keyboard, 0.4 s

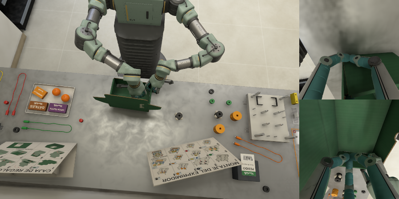R -42 1028 347, 10 99 -11, 57 3 82, 1, tips 0 -7 147, 7 5 147, -8 5 147. L 41 1128 423, -24 95 -19, 46 -6 -89, 4, tips 0 7 143, 7 -1 142, -15 -7 145. Base. Camera 1149, 2 95 30, 100 -2 0

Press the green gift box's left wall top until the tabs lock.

R> d59 f4 s10 k1 l1 x1 thumb 0 3 0 index -4 -3 -2 middle 4 -2 -1 L> d1 x4
